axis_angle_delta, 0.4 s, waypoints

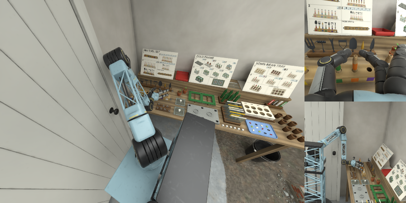R 303 -630 128, 11 -99 -8, -99 -11 -1, 21, tips 0 -23 176, 30 120 161, 0 21 178, -30 122 160. Base. Head -63 49. Camera -25 132 873, 30 -59 -75, -89 -45 0

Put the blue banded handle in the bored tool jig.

position: 6.5 3.5 1.8; rotation: 0.96 -0.28 0.01 25.1; thumb: 0.0 -0.1 0.0; index: 0.0 0.5 -0.5; middle: 0.0 0.0 0.0; ring: 0.0 0.3 -0.2
base: 0.0 0.0 0.0
head: 0.1 0.0
